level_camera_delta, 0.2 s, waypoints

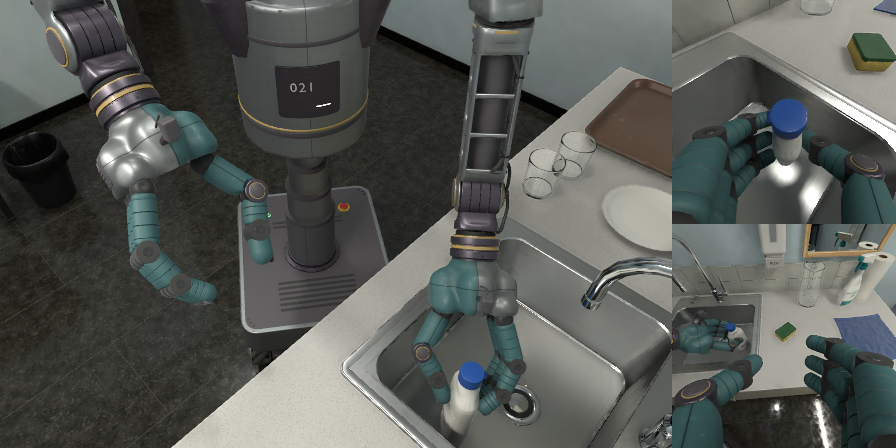R -149 570 444, 50 64 -58, -75 0 -66, 72, tips 0 -52 232, 37 49 235, 0 49 235, -37 49 235. L 227 887 414, -6 69 -72, -100 0 8, 40, tips 0 39 232, 37 -26 233, 0 -29 234, -37 -26 234. Camera 1782, 0 74 67, 100 0 0

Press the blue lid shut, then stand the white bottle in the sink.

R500500500500500500499t500500500i500500500m500500500r500500500 L499517502500500500485t500483495i500509497m500510497r500509497
